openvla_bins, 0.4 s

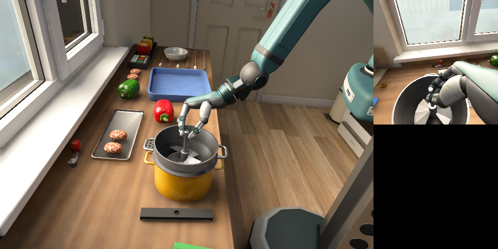R 2 24 699, -36 92 -11, -88 -30 37, 6, tips 15 34 125, 22 56 126, 4 54 125. Base. Camera 583, 7 -83 -56

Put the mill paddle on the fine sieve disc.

128 135 132 129 129 127 0 128 128 128 128 128 128 128 128 128 128 128 128
